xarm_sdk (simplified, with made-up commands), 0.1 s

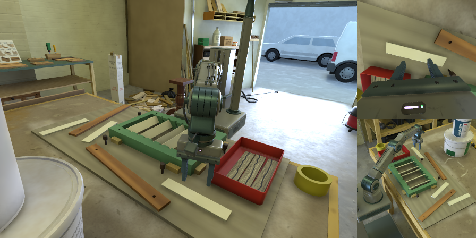R 683 334 86, 0 0 -100, 35 -94 0, 58. Base. Camera 1097 546 463, -76 -52 -40, -58 81 4
arm.set_servo_cartesian([683.1, 334.0, 86.4, 179.8, 0.2, 20.3])
arm.set_gripper_position(447)
base.move(0.0, 0.0, 0.0)

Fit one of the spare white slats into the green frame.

arm.set_servo_cartesian([683.2, 334.0, 86.7, 180.0, 0.0, 10.8])
base.move(-0.1, 0.0, 0.0)
